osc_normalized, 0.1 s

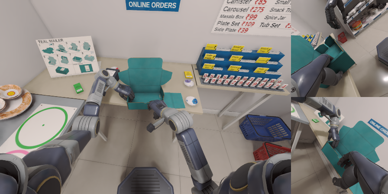R 428 -41 948, 24 11 -97, 87 42 26, 42, tips 15 18 125, 21 75 126, 4 76 126, -12 75 122, -28 78 109. L 577 126 873, 1 -9 -100, 12 99 -9, 3, tips 17 -48 120, 20 -67 125, 4 -66 124, -12 -64 121, -27 -65 109. Base. Head 0 50. Camera 110 0 1470, 64 0 -77, 0 -100 0

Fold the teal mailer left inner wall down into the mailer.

[0.093, -0.038, 0.016, -0.008, 0.007, 0.042, 0.12, 0.000, 0.000, 0.000, 0.000, 0.000, 0.000, 0.000, 0.000, 0.000, 0.000, 0.000, 0.000, 0.000, 0.000, 0.000, -0.002, 0.003, 0.000, 0.000, 0.000, 0.000, 0.99, 0.000, 0.000, 0.000, 0.000, 0.000, 0.000, 0.000, 0.000, 0.000, 0.000, 0.000, 0.000, 0.000, 0.000, 0.000, 0.000, 0.000, 0.000, 0.000, 0.000]
